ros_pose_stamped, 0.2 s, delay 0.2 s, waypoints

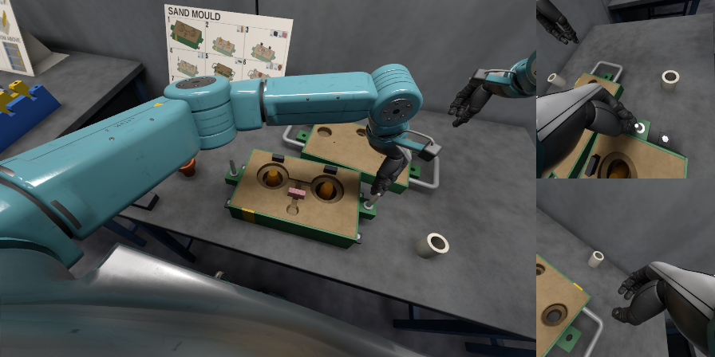R 665 -298 173, 0 1 -100, 99 -11 0, 27, tips 15 26 125, 24 68 126, 6 68 125. L 427 -138 120, -42 3 -91, -71 61 35, 0, tips 13 -42 124, 23 -47 125, 6 -51 125. Base. Camera 126 21 526, 52 17 -84, 30 -95 0
right_pose: {position: {x: 0.6652, y: -0.2985, z: 0.1725}, orientation: {x: -0.746, y: -0.665, z: -0.004, w: 0.001}}
right_gripper: {position: 0.0266}
right_thumb: {thumb_x: 0.0147, thumb_y: 0.0262, thumb_z: 0.1246}
right_index: {index_x: 0.0242, index_y: 0.0679, index_z: 0.1258}
right_middle: {middle_x: 0.0065, middle_y: 0.0677, middle_z: 0.1252}
left_pose: {position: {x: 0.4272, y: -0.1379, z: 0.1197}, orientation: {x: 0.426, y: -0.878, z: -0.108, w: 0.188}}
left_gripper: {position: 0.0000}
left_thumb: {thumb_x: 0.0132, thumb_y: -0.0421, thumb_z: 0.1243}
left_index: {index_x: 0.0232, index_y: -0.0473, index_z: 0.1246}
left_middle: {middle_x: 0.0065, middle_y: -0.0512, middle_z: 0.1252}
base: {forward: 0.0000, left: 0.0000, turn_left: 0.000}

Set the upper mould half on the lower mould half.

right_pose: {position: {x: 0.6648, y: -0.2981, z: 0.1723}, orientation: {x: -0.746, y: -0.665, z: -0.004, w: 0.001}}
right_thumb: {thumb_x: 0.0149, thumb_y: 0.0259, thumb_z: 0.1247}
right_index: {index_x: 0.0242, index_y: 0.0680, index_z: 0.1258}
right_middle: {middle_x: 0.0065, middle_y: 0.0678, middle_z: 0.1252}
left_pose: {position: {x: 0.4401, y: -0.1367, z: 0.1632}, orientation: {x: 0.426, y: -0.878, z: -0.108, w: 0.188}}
left_thumb: {thumb_x: 0.0154, thumb_y: -0.0449, thumb_z: 0.1240}
left_index: {index_x: 0.0242, index_y: -0.0516, index_z: 0.1256}
left_middle: {middle_x: 0.0066, middle_y: -0.0512, middle_z: 0.1247}
base: {forward: 0.0002, left: 0.0001, turn_left: 0.000}
